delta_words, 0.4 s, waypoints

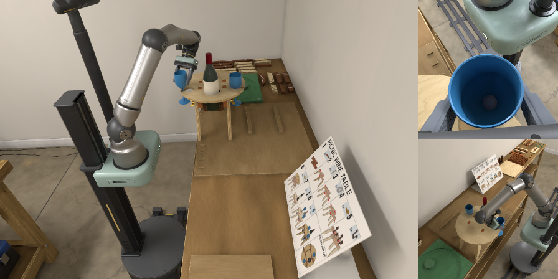R -191 620 1274, -33 76 -57, -87 -1 49, 67. Base. Camera 929, -5 62 78, 100 8 0

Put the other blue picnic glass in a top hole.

R right 28 down 5 away 9 tipaway 0 close 3 B500500500
